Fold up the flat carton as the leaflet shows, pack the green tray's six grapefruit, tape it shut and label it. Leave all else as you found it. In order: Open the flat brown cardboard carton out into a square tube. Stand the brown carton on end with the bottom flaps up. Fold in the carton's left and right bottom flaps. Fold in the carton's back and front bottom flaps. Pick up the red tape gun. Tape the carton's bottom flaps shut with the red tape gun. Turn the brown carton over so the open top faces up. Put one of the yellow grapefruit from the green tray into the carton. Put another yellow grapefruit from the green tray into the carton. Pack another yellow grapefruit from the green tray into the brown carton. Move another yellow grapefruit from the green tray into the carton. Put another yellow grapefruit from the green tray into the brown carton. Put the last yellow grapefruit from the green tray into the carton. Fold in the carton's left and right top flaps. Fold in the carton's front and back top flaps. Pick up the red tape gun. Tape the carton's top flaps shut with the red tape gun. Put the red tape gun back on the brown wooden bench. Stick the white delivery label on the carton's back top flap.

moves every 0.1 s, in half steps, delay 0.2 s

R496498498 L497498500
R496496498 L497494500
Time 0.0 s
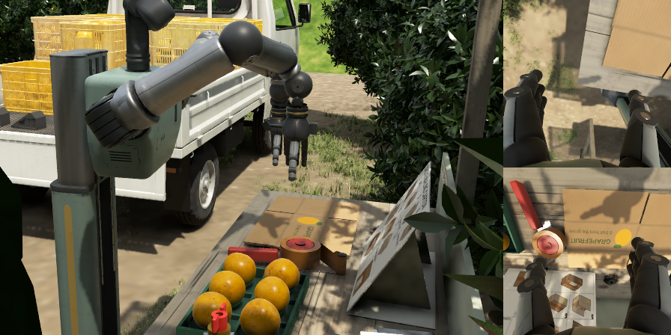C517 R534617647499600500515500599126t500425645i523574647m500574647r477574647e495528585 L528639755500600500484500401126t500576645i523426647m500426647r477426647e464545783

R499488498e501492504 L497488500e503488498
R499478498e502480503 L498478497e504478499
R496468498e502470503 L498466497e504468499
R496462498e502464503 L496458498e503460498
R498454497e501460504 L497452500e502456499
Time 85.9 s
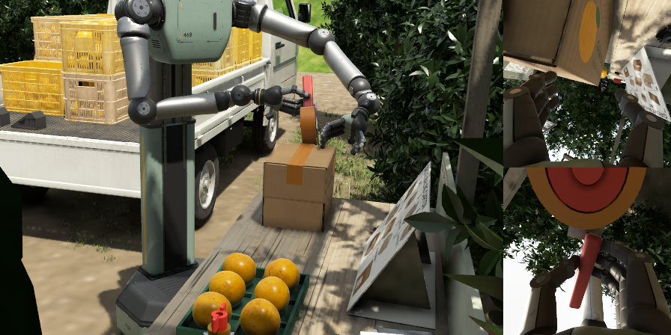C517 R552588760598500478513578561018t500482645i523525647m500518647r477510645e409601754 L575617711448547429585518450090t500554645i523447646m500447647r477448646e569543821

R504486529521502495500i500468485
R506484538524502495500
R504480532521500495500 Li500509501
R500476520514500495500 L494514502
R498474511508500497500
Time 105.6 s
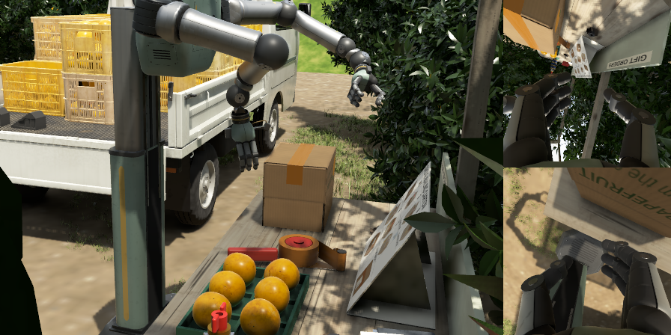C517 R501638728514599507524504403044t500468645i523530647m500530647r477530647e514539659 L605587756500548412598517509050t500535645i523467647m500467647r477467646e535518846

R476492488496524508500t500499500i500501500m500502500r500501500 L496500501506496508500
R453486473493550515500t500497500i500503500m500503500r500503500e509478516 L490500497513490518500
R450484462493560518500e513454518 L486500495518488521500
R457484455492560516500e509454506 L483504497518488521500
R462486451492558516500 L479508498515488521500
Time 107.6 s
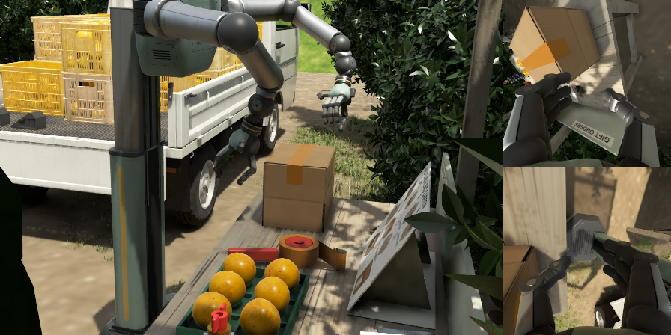C517 R491633670461592504410461519049t500465645i523533647m500532647r477533647e490524614 L577612759480582446555555563050t500535645i523467647m500467647r477467646e538514842

R535508440488558514500e482502486 L459538498515488521500
R539508442488560514500e487508489 L460538497515488521500
R541508448489558515500e496512498 L462540496515490521500
R543510457491556514500 L465540496515490521500
R547510463491558514500 L466540495515488521500
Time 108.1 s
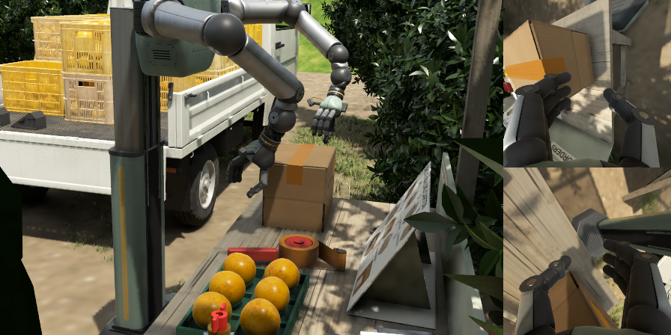C517 R501635654454587519441455567049t500465645i523533647m500532647r477533647e484525609 L566623759469584455536554576050t500535645i523467647m500467647r477467646e542517835

R548510467489558515500 L468540494517488520500
R549512476490556517500 L472538493517488520500
R553514484492556516500 L474538492515488521500
R557514493492558516500 L477538489515488521500
R557514503493558518500 L483536487515490521500
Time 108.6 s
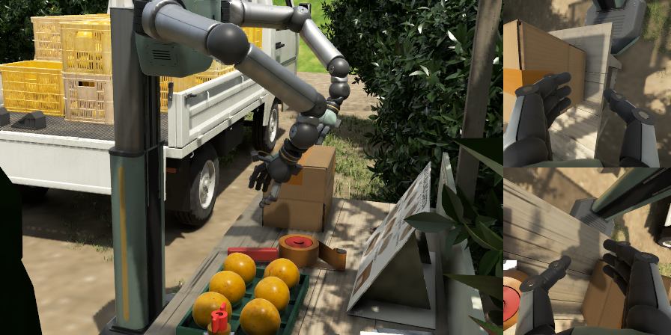C517 R515638646457582537494456590049t500465645i523533647m500532647r477533647e487532613 L558634758457583464517546587050t500535645i523467647m500467647r477467646e547524826

R558516515496556518500e539526546 L485536486515490521500
R555514521495554516500e535522541 L489534485514488519500
R535506514497534510500 L494520492508492511500
R506502505 L497504500502498503500
hold
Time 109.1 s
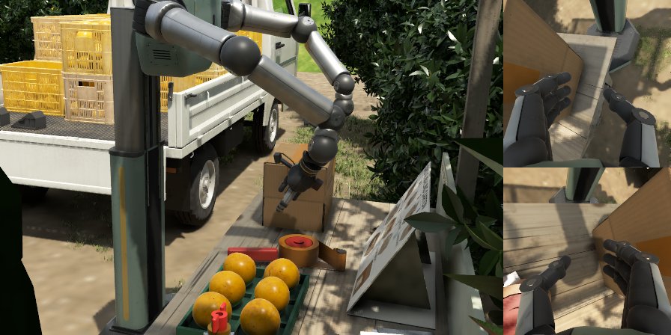C517 R530642649465578552542463583049t500465645i523533647m500532647r477533647e494539621 L556643754446579470501536593050t500535645i523467647m500467647r477467646e551532814

hold
hold
R498498501
L500500500
L500500500
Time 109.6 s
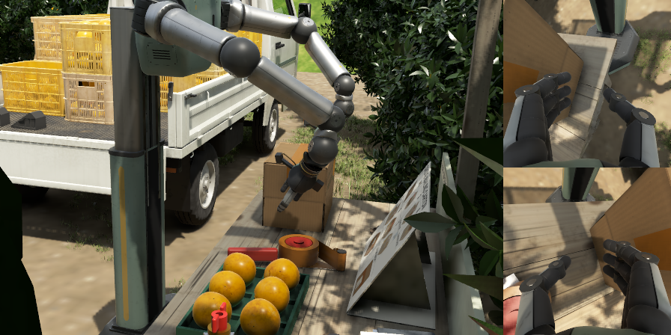C517 R530642649466578553543463582049t500465645i523533647m500532647r477533647e494539621 L555643755446579470501536593050t500535645i523467647m500467647r477467646e551532813

hold
hold
R502498523 L492496476
R505500544498500501500 L486496453
R503502542 L485496456
R503498528499500498500 L490494473
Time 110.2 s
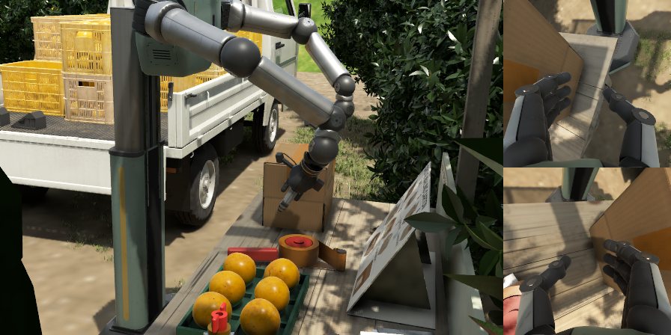C517 R531642653466578553542463583049t500465645i523533647m500532647r477533647e495540622 L555643751446579470501536593050t500535645i523467647m500467647r477467646e551533811

R498484514500500493500 L492486489500500493500
R493472510498500484500 L490474493495502484500
R485468511494500472500i500503500m500503500r500503500 L486468495492502471500i500497500
R481468511492500461500i500504500m500504500r500504500 L482468496492502461500i500496500m500496500e482466563
R480472510490500453500i500505500m500505500r500505500 L482472496490502455500i500495500r500496501
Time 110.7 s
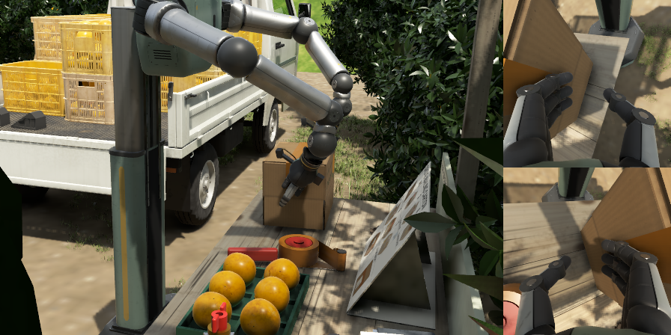C517 R531639657472582550540462584047t500465645i523530647m500530646r477530647e485537612 L553640746453582469504538593047t500535645i523470646m500470646r477470646e549530819

R481476509489500451500i500506500m500506500 L484476495487502452500i500494501m500495501r500495501
R483484510488500449500r500506500 L485484496487504448500i500493501m500494501
R485490511489500448500i500506500m500506500r500506500 L486490495487504448500r500495501
R484496512489500448500m500507501r500507501 L484496495488502449500i500493500m500494500
R484502512489500448500i500506501 L484502495485502449500r500495500e468520541
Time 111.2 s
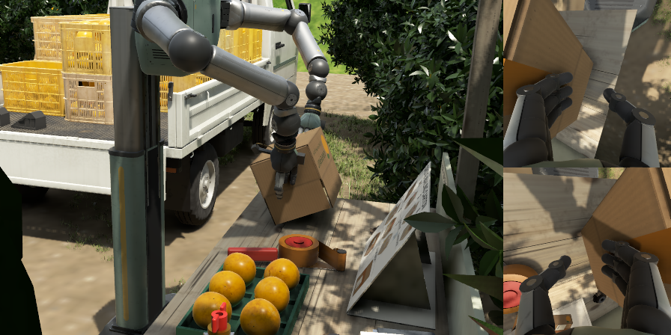C517 R527634657510591540523458588047t500465645i523531646m500531646r477530646e457534596 L550635747490591460523542588048t500535645i523469647m500469647r477469647e541526837

R485510513488502449500i500506501m500507501e429512488 L484508492485502449500i500493500m500494500r500495500e466538538
R485516513487502448500r500507500 L486514491485502449500e457560536
R488520514487500448500i500506500 L487520492486502451500i500492501m500493500r500494500e457570526
R488526514488500449500m500507500 L487528492486502451500e458584513
R488532511486502451500i500507500 L489534491486500451500i500491501m500492500r500494500e459598498
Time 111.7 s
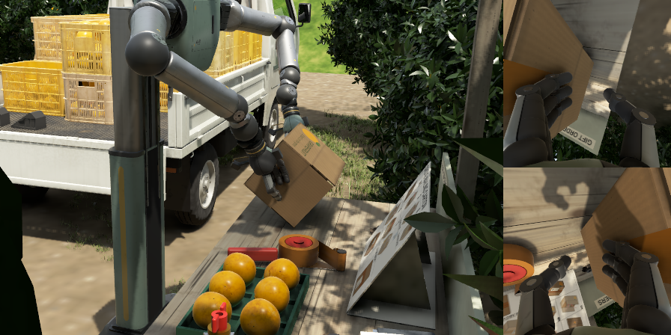C517 R524637657552580530504462593048t500465645i523532647m500532647r477531647e436538593 L548637746530580448543538582048t500535645i523469646m500469647r477469647e529538849

R490538510486502451500r500508500 L491538491487500452500r500493500e466604478
R491540509487502455500m500507500 L492540493490500455500
R493538510487502462500 L492538493492500461500i500492500
R495532511490502473500 L492532493493500473500
R496526508494502482500i500505501 L492526493494500482500r500496500
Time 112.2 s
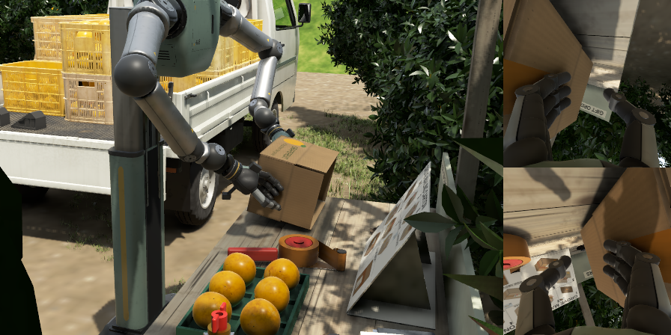C517 R522647657581554522492474596051t500465645i523534646m500534647r477534646e434555599 L548647747557555439558525577051t500535645i523466647m500466646r477466647e521561845

R494514495i500504501 L499514506i500494500m500495501
R493504483501500502500m500504501r500505501 L501504519501498502500i500495500r500497500
R494500485506502525500i500499500m500501501 L501500519509498526500i500498500m500499500r500501500
R494502495514500549500i500496500m500496500r500496500 L497502510514500549500i500504500m500504500r500503500e528424529
R496502501516500560500i500496499m500495499r500494499 L495500504517500557500i500506500m500505500r500504500e535418521
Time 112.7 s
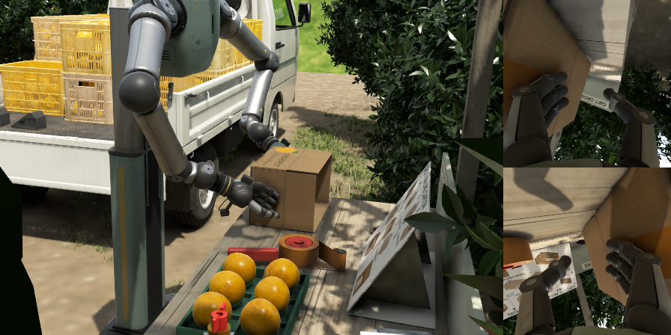C517 R521652655585549520490477597055t500465645i523538647m500538647r477539647e434556600 L547652749561550438560523577056t500535645i523461647m500462647r477463647e520562845

R494502499515500561500 L495502504518500559500m500504500
R493502500515500561500r500497500 L496502505519500560500
R493500500518498561500i500499500m500499500 L496500508518502561500
R493500500517498564500e577474503 L496500508519502563500
R493500500517500567500 L496500505521500566500
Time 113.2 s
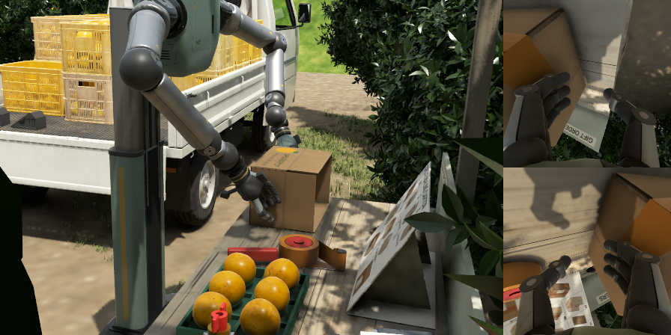C517 R519653655549582530508461592051t500465645i523533646m500534646r477533646e441543595 L546653750526582448543538582051t500535645i523466647m500466647r477466647e529545847

R494500499518500569500 L495498504522500568500e563482424
R494498502518500569500 L492498503522500571500
R495498504518498569500 L494498502521500569500
R494498505519498570500 L491498501521500569500
R497496512514500557500 L491496494516500555500
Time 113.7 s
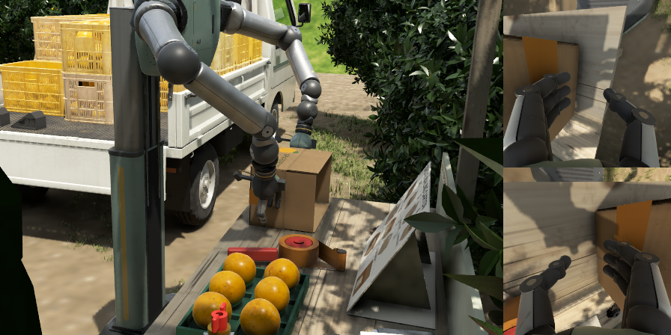C517 R516653655495589546533458584050t500465645i523533647m500533646r477533647e467542602 L544654751471589465518541589051t500535645i523467647m500466647r477466647e543542827

R504496526506500528500 L491494477508500529500
R503492528501500504500 L490492475502500503500
R497482517499500491500 L489482485497500490500
R497474510495500479500r500502500 L492474493493502480500
R499474508491500467500i500503500 L497474492491502467500i500497500e489474550
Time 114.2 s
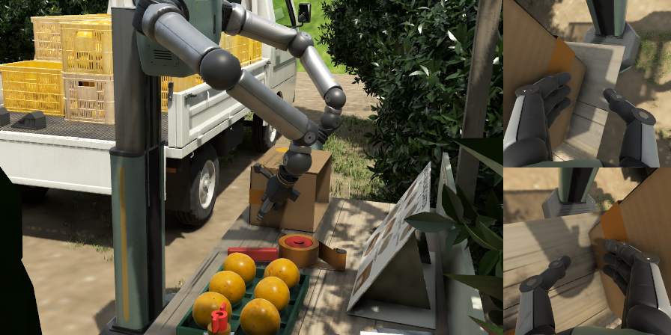C517 R516652659469579553546463581048t500465645i523531646m500531646r477531647e479545610 L542653748446580473506536593049t500535645i523469647m500469647r477468646e547544816

R500480507489500458500m500504500r500504500 L501478492488502457500i500496500m500497500r500497500
R502482506489500454500i500504500r500505500e428480459 L503482490486502453500i500495500m500496500
R502484506486500451500m500505501e427482464 L505484489485502452500r500496501
R504488505485500449500i500505501m500506501r500506501e427490472 L505488489483502450500i500494500m500495500
R504494505487502448500 L505494489484504447500i500493500m500494500r500495501
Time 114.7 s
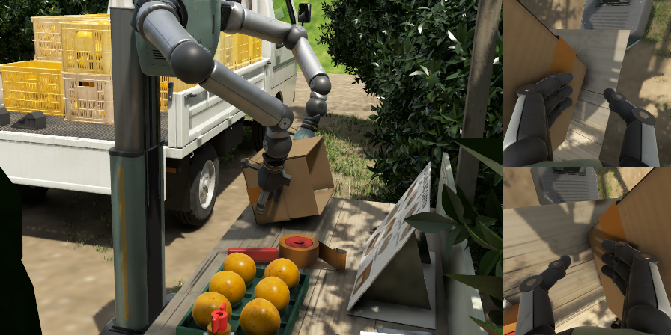C517 R516647659498590544533459585047t500465645i523531646m500530646r477530646e459539598 L543648747475590465520541589048t500535645i523470646m500470647r477469646e541539833

R506498505487502448500i500505501m500506501r500507501 L506498488485502449500i500493500r500495500
R508502507485500449500i500505500 L508502487483502450500i500493500m500494500
R509506506485500449500i500505500r500507500 L507506485483502450500i500492501m500494500r500495500
R509510506485502449500i500505500m500506500 L507510485482502449500m500493500e470538517
R508514507485502449500 L507514485483502450500i500492501
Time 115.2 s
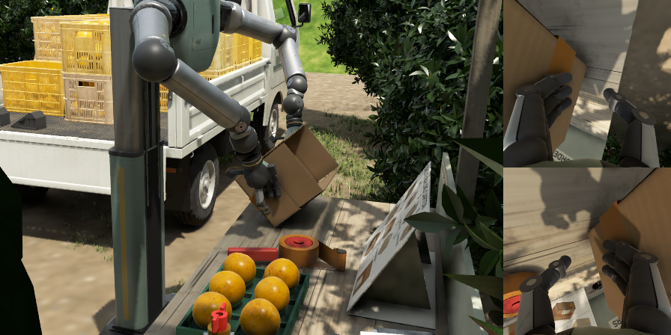C517 R519647657541586531514460591048t500465645i523532647m500532647r477531647e440541595 L547648746515586451541539582048t500535645i523469646m500469646r477469647e531543845

R509518506485502449500i500506500 L509516486485500452500i500492500r500494500
R510524503483502450500m500507500r500508500 L508522487485500452500m500493500
R510526503483502453500e514572532 L508526487485500452500i500492500
R506526505485502459500 L506526488487500458500
R505524506488502467500 L503524488489500468500m500494501
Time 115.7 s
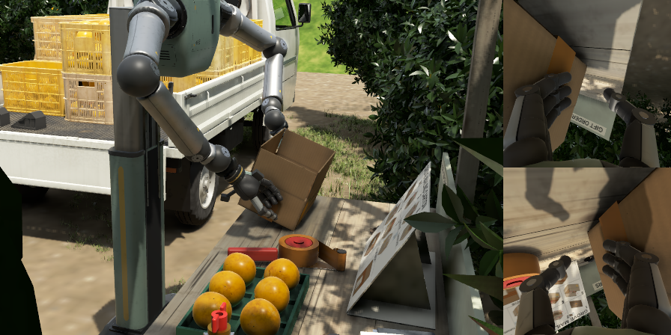C517 R522653655575563520499470596050t500465645i523533647m500533647r477533647e436554599 L551653744548563439558529576050t500535645i523467646m500467646r477467646e524559843

R503524508491502477500 L500522490493498478500
R500518500495502486500m500504500 L500516497497498485500
R495508486 L505506514i500494501r500497501
R489504471r500503500 L508504529m500497500
R486500461i500498500m500498500r500498500 L512500541i500501500m500502500r500502500e501486514
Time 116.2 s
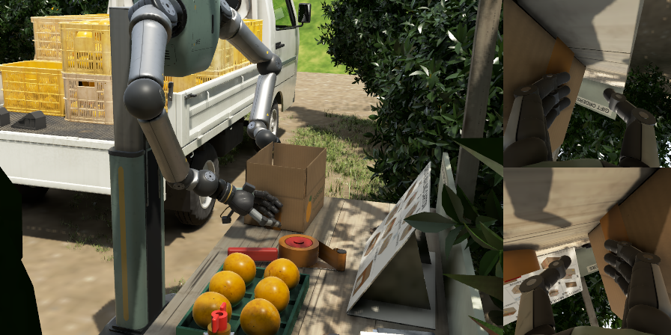C517 R522658654588546516494477597053t500465645i523536647m500536647r477537647e437565605 L553659743559546434565522573054t500535645i523464647m500464647r477464647e521568838

R486498468497500500500i500496500m500496500r500495500 L508498534i500505500m500504500r500504500
R493498483 L503498518i500506499m500504499
hold
Rr500498500 Lm500502500
Rm500499500
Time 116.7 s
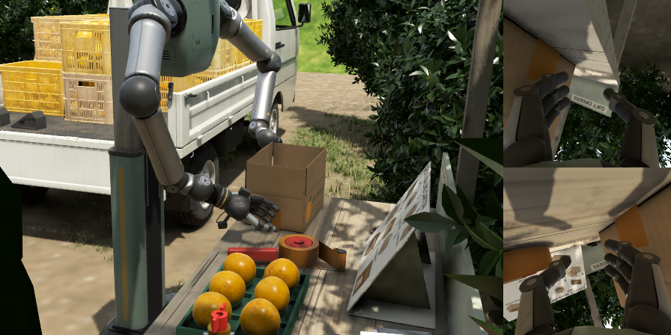C517 R520659647588546515495479598051t500465645i523534647m500534647r477534647e435562603 L555659750560546435564521574052t500535645i523466647m500466647r477466647e521566841

hold
L498498501
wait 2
R490460510t500497500i500502500m500503500r500503500 L498452501t500497500i500503500m500503500r500504499
R483420517t500494500i500506500m500506500r500506500 L497406500t500495500i500505500m500505500r500506499
R477404519t500490500i500509500m500509500r500509500e472442471 L498386501t500495500m500505500e501430549
R478406521t500489500i500511500m500511500r500511500e472446476 L497388502t500495500i500505500m500505500r500505500e497430547
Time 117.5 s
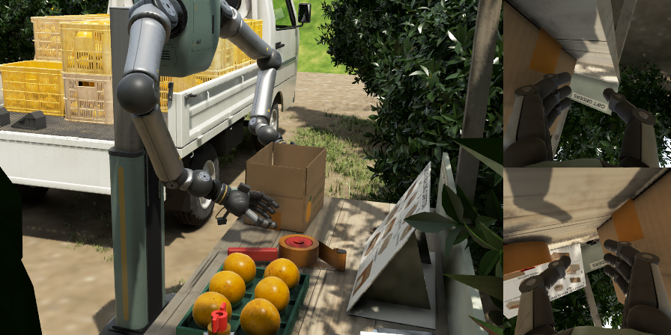C517 R519650649588546515495479598055t500463645i523535647m500536647r477536647e431557600 L555649750560547435564521574046t500533645i523469646m500469647r477470646e521560846

R480410520t500488500i500512500m500511500r500512500e469450481 L498390501t500495500i500505500m500505500r500504500e489434545
R481410519t500488500i500512500m500512500r500512500 L499392498t500495500e482438543
R480408520t500489500i500510500m500510500r500510500 L500390500t500496499i500501500m500502499e475436543
R478410521 L498390501t500499500i500501500m500501500e469438542
R480410520t500496499 L497390502t500498500m500502500e462442540
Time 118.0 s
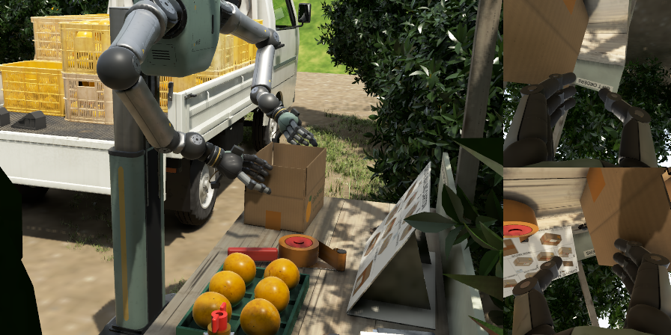C517 R513625654588546515495479598087t500447646i523552647m500552647r477552647e422542595 L555619750560547435564521574034t500527645i523475646m500475647r477475646e517541859

R481414519 L498398501t500494499i500503500m500503500r500503500e460448537
R489446513 L498436501t500499500i500500501m500501500r500500501e474468522
R496482505t500499500 Lt500501500i500500501m500499500r500500501e492490506
hold
hold
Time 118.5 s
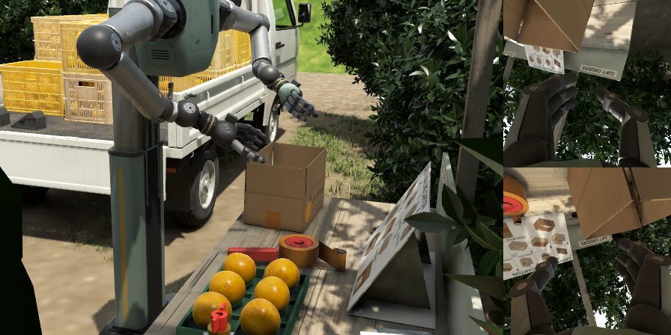C517 R509608658588546515494479598093t500444645i523555647m500555647r477555647e414533594 L555599751560547435563521574029t500524644i523476647m500477647r477476647e509531866

Li500501499r500500499
hold
hold
R496500501 L497498502
hold
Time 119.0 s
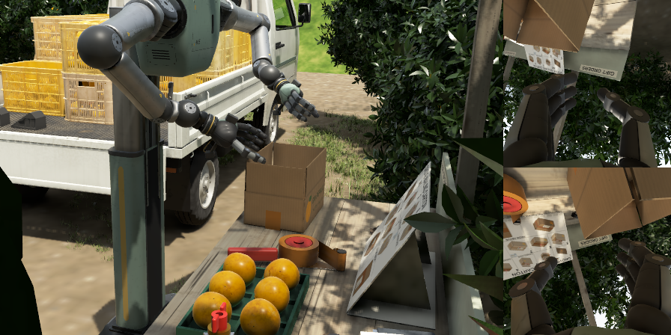C517 R510608658588546515494479598094t500443645i523555647m500555647r477555647e414533594 L555599750560546435564521574032t500525644i523477646m500476647r477476646e509531866

hold
hold
L497498500 B497496500
B490486500
B482474500
B477468499
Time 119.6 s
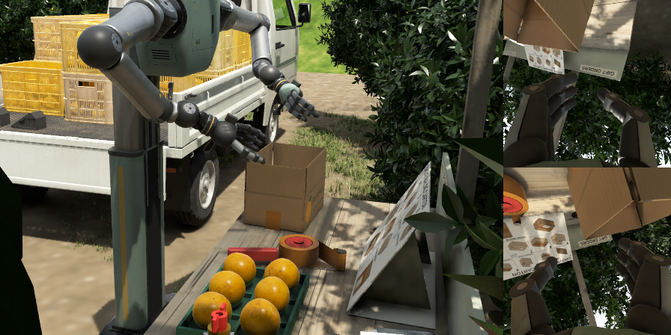C517 R509608658588546515494479598094t500443645i523555647m500555647r477555647e412533592 L554599750560547435564522574032t500525644i523477646m500476647r477476646e507531864

B479470499
B486480500
R508498507500500500500
hold
hold
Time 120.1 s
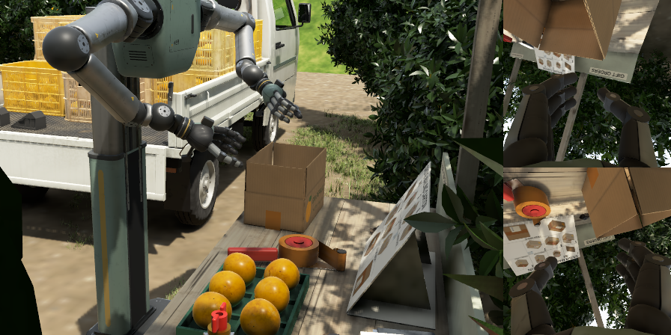C517 R493608645588545515494479597094t500443645i523555647m500555647r477555647e399533583 L538598738561546435564520574032t500525644i523477646m500476647r477476646e495531855

R502500503
hold
hold
hold
hold
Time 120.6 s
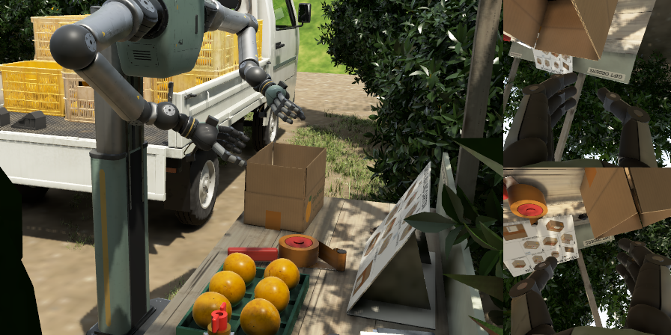C517 R496608648588545515494479598094t500443645i523555647m500555647r477555647e400533584 L541599740560546435564521574032t500525644i523477646m500476647r477476646e495531856

hold
hold
R542500494503508515500 L532502499
R584504483506516528500 L562506494
R592506467506518532500 L575514497
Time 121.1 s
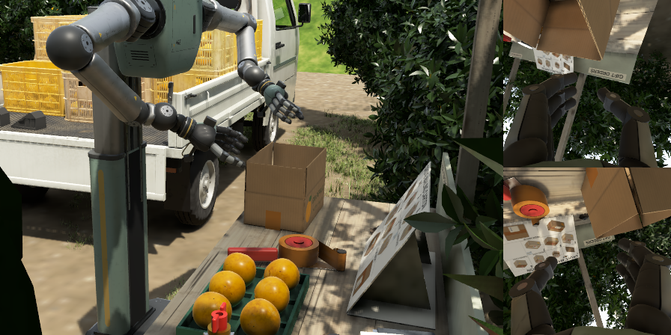C517 R496609648587547515495478598094t500443645i523555647m500555647r477555647e402533583 L542599740560547435564521574032t500525644i523477646m500476647r477476646e496531855

R578508448505516531500 L569522506
R565510433505518531500 L560526518
R552516415506520535500 L554536530
R543522399506520538500 L551550539
R529528387506520538500e553484498 L544558550
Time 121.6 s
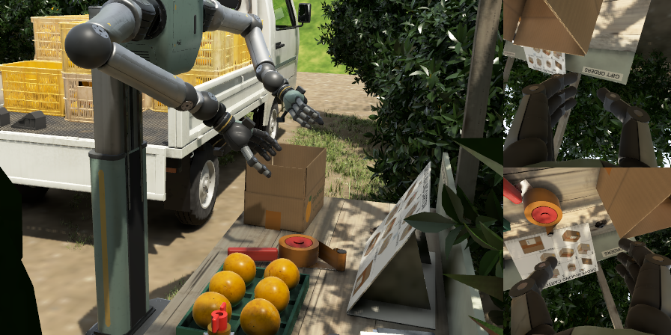C517 R519612633572570504519475595094t500443645i523555647m500555647r477555647e414530581 L561605741560546435564521574032t500525644i523477646m500476647r477476646e501532852

R517534384507520537500 L533564555
R501536386507520537500 L515564558e504512495
R486540386504520536500 L498566561e502512496
R471542390504520536500 L483564562
R456546399506520535500 L469564560
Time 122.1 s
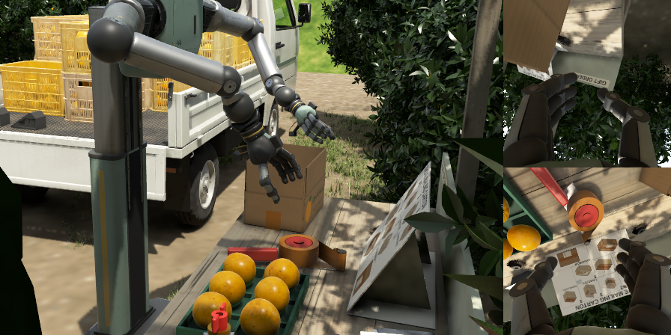C517 R524621601544590498545480587094t500443645i523555647m500555647r477555647e426528581 L570622755560546435564521574032t500525644i523477646m500476647r477476646e502535850

R442546411506520535500 L455556553500500500500
R426550425504520536500 L441550545
R412552448506520535500 L430542539
R411548466505518531500 L431534531
R444528484501510519500 L457518516
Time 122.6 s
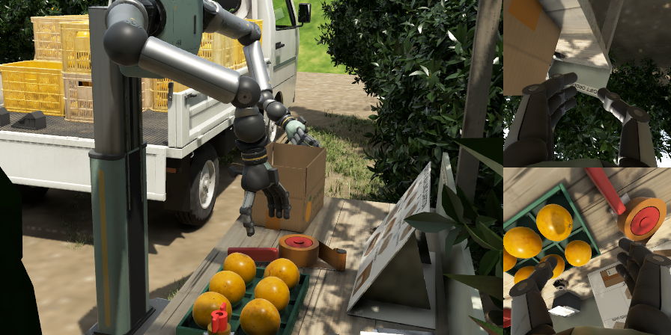C517 R507634577511599499565493575094t500443645i523555647m500555647r477555647e433531583 L559638770560547435564521574032t500525644i523477646m500476647r477476646e498540852

L485504503
hold
hold
hold
L498498501
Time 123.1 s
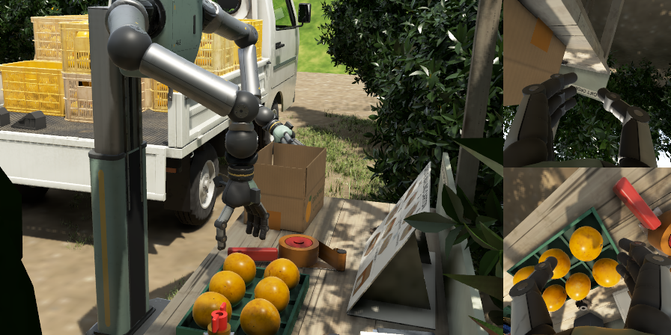C517 R498640574499600501571500571094t500443645i523555647m500555647r477555647e434532583 L552642773560546435564521574032t500525644i523477646m500476647r477476646e497541852

hold
R500496500
Re508494501
hold
R498500501
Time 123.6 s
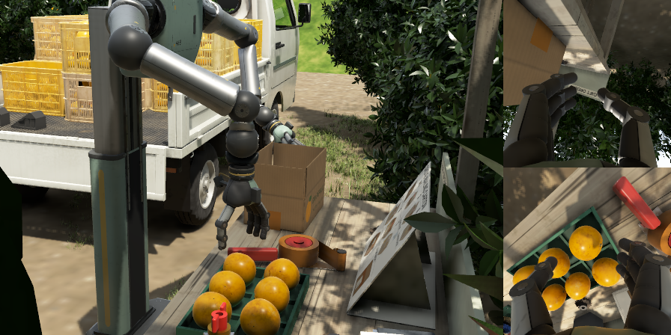C517 R498639574500600501570500571094t500443645i523555647m500555647r477555647e434531583 L552642773560546435564521574032t500525644i523477646m500476647r477476646e497541852

Rt500501500
R499528498t500504500i500497500m500497500r500497500
R499574496t500508500i500494500m500494500r500494500
R499582496500502500500t500510500i500491500m500491500r500491500
R500556497t500510500i500489500m500489500r500489500
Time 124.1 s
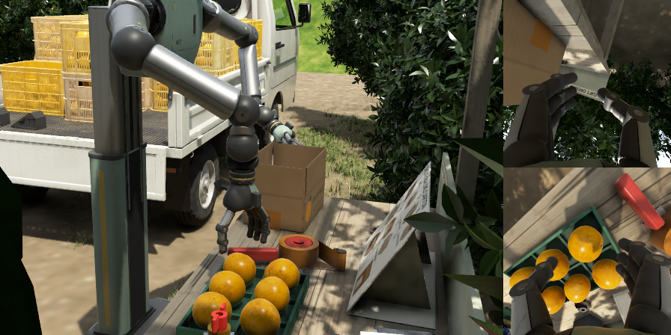C517 R498647574499600501570500571088t500446645i523552647m500552647r477553647e437535584 L552642773560546435564521574032t500525644i523477646m500476647r477476646e497541852

R500528500i500489500m500489500r500489500
Rt500498500i500489500m500489500r500489500
R497500502t500495500i500501500m500500499r500501500
Rt500506500i500499499m500498499r500499499
Rt500518499i500496499m500495500r500496499
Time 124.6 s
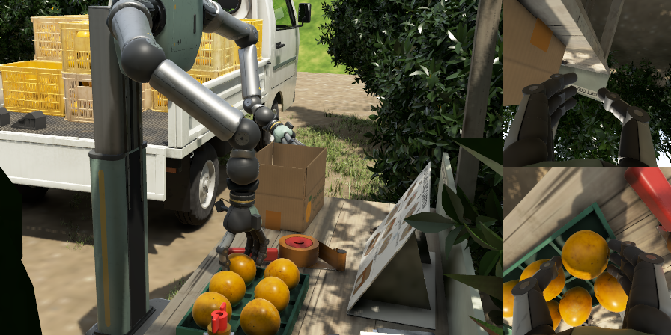C517 R498655573500600501571500570075t500450645i523539647m500542647r477539647e440539586 L552642773560546435564521574032t500525644i523477646m500476647r477476646e497541852

Rt500522498i500491499m500489500r500491499
Rt500518498m500486499
Rt500522497i500486499m500479498r500487499
Ri500486498
Rt500522496r500488498
R498488501r500490498
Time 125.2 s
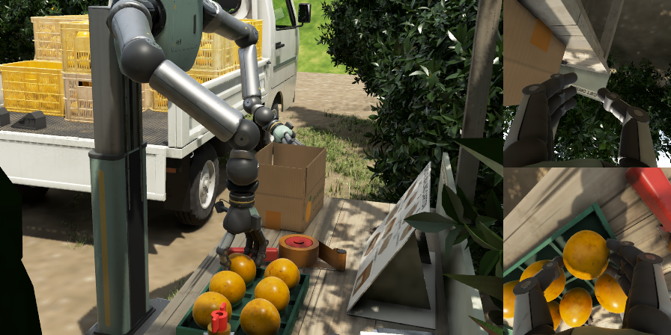C517 R498656573500600501571500570069t500455645i523536646m500542647r477535647e440539586 L552642773560547435564521574032t500525644i523477646m500476647r477476646e497541852

R498472501
R498450501
R497430500
R503414518500504503500
R511406546500510510500e515464497
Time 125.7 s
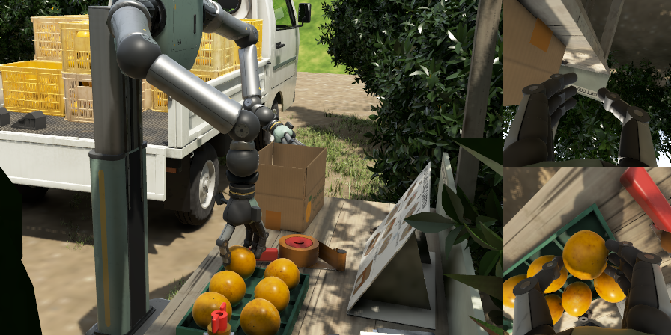C517 R498646573500600501571500570068t500455645i523535646m500541647r477534646e436535584 L552642773560546435564521574032t500525644i523477646m500476647r477476646e497541852

R518412571498514514500e532470504
R522422588497512512500e540470508
R523434599498510511500e554458513
R522440605500510510500e567444518
R521442606499508508500e573434526 Le500500500
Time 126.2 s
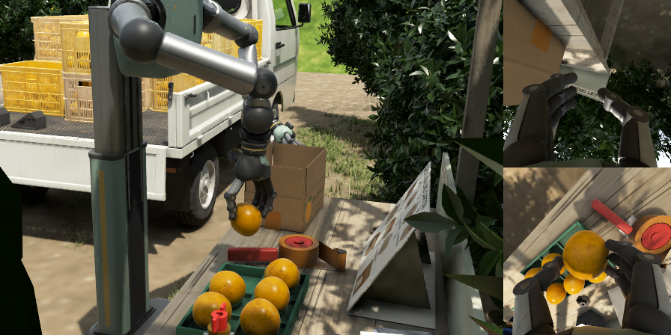C517 R503625592490600499577508563068t500455645i523535646m500541647r477534646e443525585 L552642773560546435564521574032t500525644i523477646m500476647r477476646e497541852

R522446605499508508500e579428537
R522450605499508508500e579430544
R522454605499508508500e574448547
R523456609500508507500e577454558
R523458609500508507500e571458560
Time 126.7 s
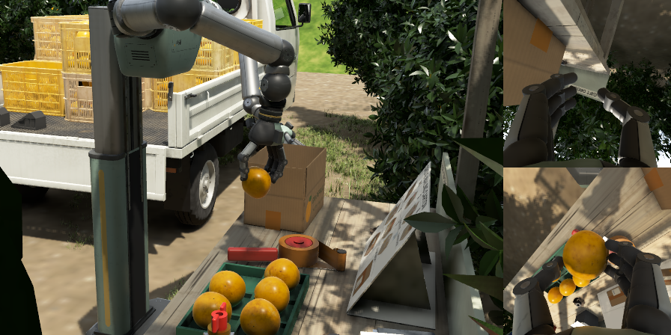C517 R510611621483598498581515556068t500455645i523535646m500541647r477534646e463507594 L552642773560546435564521574032t500525644i523477646m500476647r477476646e497541852

R522460608500508507500e571460570
R521462611500508507500e568464576
R524466611499508508500e567464585
R523470609499508508500e563472590
R524474611499510508500e559486591
